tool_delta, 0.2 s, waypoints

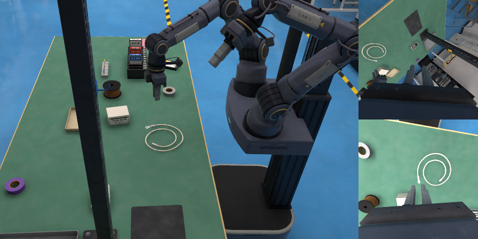R -51 816 1168, 1 100 0, 31 0 -95, 14. L 130 519 929, -61 71 -34, -33 -62 -71, 19. Camera 975, 3 62 78, 100 -5 0

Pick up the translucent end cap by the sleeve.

R476501548500499496500 L498501501491490510500
